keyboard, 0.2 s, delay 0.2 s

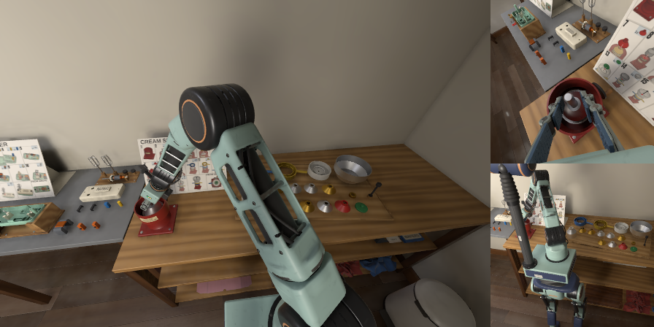R -401 614 441, -57 81 16, 28 0 96, 40. Base. Camera 760, 0 67 74, 100 0 0

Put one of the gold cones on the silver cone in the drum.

> d9 r42 w3
